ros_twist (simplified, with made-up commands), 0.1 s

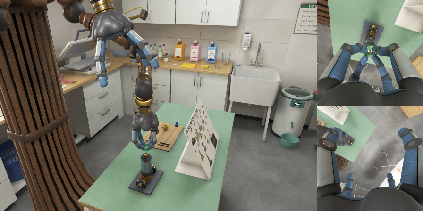R 713 -292 647, 34 -3 -94, -16 -99 -3, 195, tips 0 -110 179, 109 0 179, 0 109 179, -109 0 179. L 679 -97 222, 0 1 -100, 49 87 1, 26, tips 0 22 178, 24 -1 178, -1 -24 178, -24 1 178. Base. Camera 1048 -891 847, -32 84 -43, 94 35 0

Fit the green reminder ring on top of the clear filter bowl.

right_twist: {linear: {x: 0.000, y: 0.000, z: 0.000}, angular: {x: 0.00, y: 0.00, z: 0.00}}
right_gripper: {position: 0.195}
right_thumb: {thumb_x: 0.000, thumb_y: 0.000, thumb_z: 0.000}
right_index: {index_x: 0.000, index_y: 0.000, index_z: 0.000}
right_middle: {middle_x: 0.000, middle_y: 0.000, middle_z: 0.000}
right_ring: {ring_x: 0.000, ring_y: 0.000, ring_z: 0.000}
left_twist: {linear: {x: 0.013, y: -0.030, z: -0.035}, angular: {x: 0.01, y: 0.08, z: 0.07}}
left_gripper: {position: 0.011}
left_thumb: {thumb_x: 0.000, thumb_y: 0.000, thumb_z: 0.000}
left_index: {index_x: 0.000, index_y: 0.000, index_z: 0.000}
left_middle: {middle_x: 0.000, middle_y: 0.000, middle_z: 0.000}
left_ring: {ring_x: 0.000, ring_y: 0.000, ring_z: 0.000}
cmd_vel: {linear: {x: 0.000, y: 0.000}, angular: {z: 0.00}}
